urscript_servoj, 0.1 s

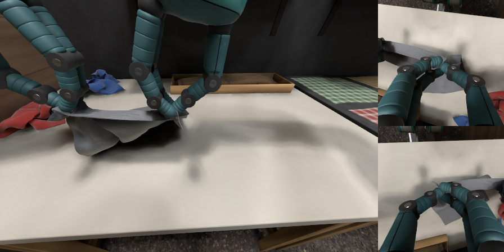R joints 74 34 -52 117 82 -97 3, 337 7 139, -5 21 -98, 2 98 21, 0, tips 0 -4 145, 12 5 145, -12 6 147. L joints 71 66 -53 127 95 -85 -10, 346 145 145, -4 -21 -98, -9 97 -21, 0, tips 0 7 145, 12 -5 145, -12 -1 146. Torso joints 479. Base. Head -3 40. Camera 193 -5 223, 77 -4 -64, -5 -100 0
servoj([1.3002, 0.5910, -0.9120, 2.0489, 1.4306, -1.6962, 0.0545]) # right
rq_move(255) # right
set_thumb([0.000, -0.004, 0.145]) # right
set_index([0.012, 0.005, 0.145]) # right
set_middle([-0.012, 0.006, 0.147]) # right
servoj([1.2383, 1.1575, -0.9223, 2.2233, 1.6508, -1.4853, -0.1744]) # left
rq_move(255) # left
set_thumb([0.000, 0.007, 0.145]) # left
set_index([0.012, -0.005, 0.145]) # left
set_middle([-0.012, -0.001, 0.146]) # left
set_torso([0.479])
set_base([0.000, 0.000, 0.0000])
set_head([-0.0508, 0.6980])

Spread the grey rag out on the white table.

servoj([1.2946, 0.6514, -0.8231, 2.0625, 1.5170, -1.6900, 0.0256]) # right
set_thumb([0.000, 0.019, 0.130]) # right
set_index([0.012, -0.009, 0.137]) # right
set_middle([-0.012, -0.017, 0.135]) # right
servoj([1.2594, 1.1670, -0.8679, 2.1978, 1.7400, -1.4811, -0.2125]) # left
set_thumb([0.000, -0.016, 0.131]) # left
set_index([0.012, 0.011, 0.137]) # left
set_middle([-0.012, 0.019, 0.135]) # left
set_base([0.000, 0.000, 0.0002])
set_head([-0.0490, 0.6953])
